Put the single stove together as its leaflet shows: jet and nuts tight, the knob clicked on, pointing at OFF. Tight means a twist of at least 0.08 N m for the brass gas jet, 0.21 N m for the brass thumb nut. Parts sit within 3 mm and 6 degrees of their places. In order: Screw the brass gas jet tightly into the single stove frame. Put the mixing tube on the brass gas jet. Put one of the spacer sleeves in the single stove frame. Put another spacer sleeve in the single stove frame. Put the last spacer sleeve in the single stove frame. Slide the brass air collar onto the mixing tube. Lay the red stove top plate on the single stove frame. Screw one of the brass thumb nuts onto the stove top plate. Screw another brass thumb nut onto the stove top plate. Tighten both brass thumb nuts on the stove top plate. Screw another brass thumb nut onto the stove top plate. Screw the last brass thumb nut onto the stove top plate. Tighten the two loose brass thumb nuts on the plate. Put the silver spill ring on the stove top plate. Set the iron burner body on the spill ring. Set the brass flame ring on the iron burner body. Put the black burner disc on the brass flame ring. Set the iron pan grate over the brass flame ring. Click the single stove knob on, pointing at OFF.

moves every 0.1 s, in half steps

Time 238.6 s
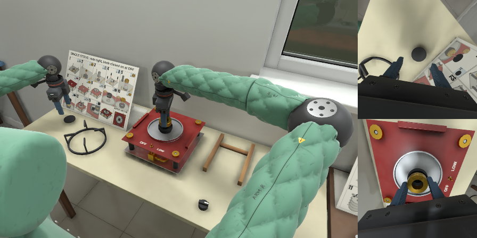C539 R485649428500600500484500401050e571575336 L364662465500600500500500600071e268624385

R500506496
R501506497
R501506497
R501506497e492506511
R501506497
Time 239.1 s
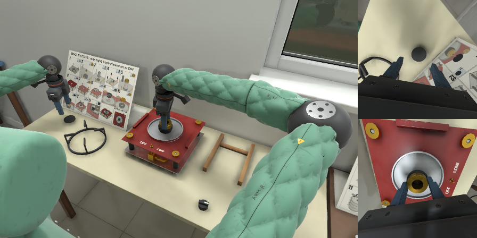C539 R485652428500600500484500401050e571576336 L364662465500600500500500600071e268624385

R499506498
R501506497
R501496497
hold
hold
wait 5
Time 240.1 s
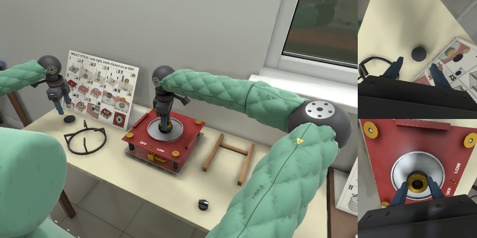C539 R485653428500600500484500401050e571576337 L364662465500600500500500600071e268624385

R501498497500500500518
hold
hold
hold
R498496496 L499498498
R498484496 L499508498500496500500
